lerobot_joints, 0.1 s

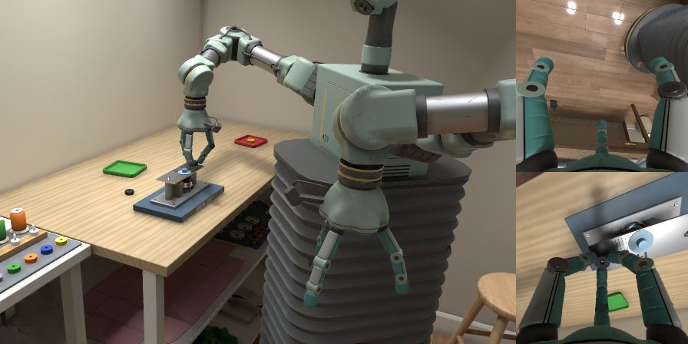R joints 119 61 -124 128 -111 90 -146, 381 -301 108, 0 0 -100, 100 1 0, 20, tips 0 -17 147, 16 9 147, -16 9 148. L joints 15 112 -13 131 -100 93 -84, 280 428 176, 0 0 -100, 0 -100 0, 142, tips 0 82 147, 71 -41 147, -71 -41 147. Torso joints 304. Base. Camera 599 954 555, -29 -89 -35, -96 29 6
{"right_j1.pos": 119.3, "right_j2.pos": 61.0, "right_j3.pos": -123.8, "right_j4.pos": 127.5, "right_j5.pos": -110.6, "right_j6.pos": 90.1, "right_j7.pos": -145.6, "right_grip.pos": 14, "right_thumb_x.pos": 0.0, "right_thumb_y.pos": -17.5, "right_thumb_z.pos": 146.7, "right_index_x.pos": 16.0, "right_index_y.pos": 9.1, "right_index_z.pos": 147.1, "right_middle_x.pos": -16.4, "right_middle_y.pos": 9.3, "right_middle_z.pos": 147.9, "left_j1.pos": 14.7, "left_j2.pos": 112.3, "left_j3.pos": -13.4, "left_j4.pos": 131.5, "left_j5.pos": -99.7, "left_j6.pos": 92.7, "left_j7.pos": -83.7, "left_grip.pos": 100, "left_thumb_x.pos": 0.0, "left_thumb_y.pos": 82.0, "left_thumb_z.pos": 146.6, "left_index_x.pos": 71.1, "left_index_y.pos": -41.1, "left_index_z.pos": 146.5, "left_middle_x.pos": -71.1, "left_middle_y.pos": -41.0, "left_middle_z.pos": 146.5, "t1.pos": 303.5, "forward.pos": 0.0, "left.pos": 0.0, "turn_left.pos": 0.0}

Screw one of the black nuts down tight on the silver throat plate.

{"right_j1.pos": 119.3, "right_j2.pos": 60.8, "right_j3.pos": -124.0, "right_j4.pos": 127.5, "right_j5.pos": -110.5, "right_j6.pos": 89.9, "right_j7.pos": -147.9, "right_grip.pos": 4, "right_thumb_x.pos": 0.0, "right_thumb_y.pos": -16.4, "right_thumb_z.pos": 144.8, "right_index_x.pos": 12.8, "right_index_y.pos": 6.8, "right_index_z.pos": 144.2, "right_middle_x.pos": -11.6, "right_middle_y.pos": 6.9, "right_middle_z.pos": 143.8, "left_j1.pos": 14.7, "left_j2.pos": 112.3, "left_j3.pos": -13.3, "left_j4.pos": 131.4, "left_j5.pos": -99.7, "left_j6.pos": 92.7, "left_j7.pos": -83.7, "left_grip.pos": 100, "left_thumb_x.pos": 0.0, "left_thumb_y.pos": 82.0, "left_thumb_z.pos": 146.6, "left_index_x.pos": 71.1, "left_index_y.pos": -41.1, "left_index_z.pos": 146.5, "left_middle_x.pos": -71.1, "left_middle_y.pos": -41.0, "left_middle_z.pos": 146.5, "t1.pos": 303.5, "forward.pos": 0.1, "left.pos": -0.1, "turn_left.pos": 0.0}
